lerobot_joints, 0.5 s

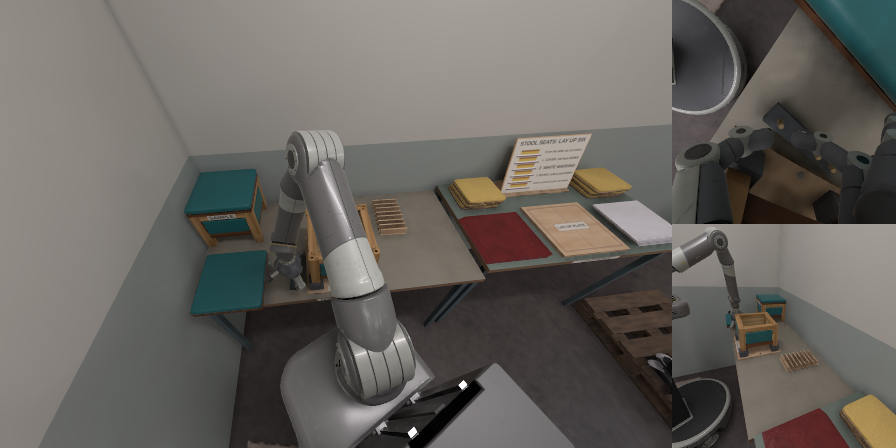R joints 13 52 17 119 -65 17 42, 515 24 54, 6 1 -100, 98 18 6, 20, tips 0 -25 158, 30 125 157, 0 19 160, -30 124 157. Torso joints 863. Base. Head -32 49. Camera 6 116 969, 56 -34 -75, -52 -85 0
{"j1.pos": 13.3, "j2.pos": 51.8, "j3.pos": 17.5, "j4.pos": 118.5, "j5.pos": -64.9, "j6.pos": 17.3, "j7.pos": 41.6, "grip.pos": 13, "thumb_x.pos": 0.0, "thumb_y.pos": -24.9, "thumb_z.pos": 157.7, "index_x.pos": 30.3, "index_y.pos": 124.5, "index_z.pos": 157.1, "middle_x.pos": 0.0, "middle_y.pos": 18.9, "middle_z.pos": 159.7, "ring_x.pos": -30.3, "ring_y.pos": 124.2, "ring_z.pos": 157.0, "t1.pos": 862.6, "forward.pos": 0.0, "left.pos": 0.0, "turn_left.pos": 0.0, "pan.pos": -31.5, "tilt.pos": 49.0}

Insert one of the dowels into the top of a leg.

{"j1.pos": 8.7, "j2.pos": 55.9, "j3.pos": 12.2, "j4.pos": 116.4, "j5.pos": -66.4, "j6.pos": 12.3, "j7.pos": 46.8, "grip.pos": 14, "thumb_x.pos": 0.0, "thumb_y.pos": -22.9, "thumb_z.pos": 157.7, "index_x.pos": 30.3, "index_y.pos": 125.6, "index_z.pos": 156.9, "middle_x.pos": 0.0, "middle_y.pos": 20.9, "middle_z.pos": 159.7, "ring_x.pos": -30.3, "ring_y.pos": 124.8, "ring_z.pos": 156.8, "t1.pos": 862.6, "forward.pos": 0.0, "left.pos": 0.0, "turn_left.pos": 0.0, "pan.pos": -31.3, "tilt.pos": 49.0}
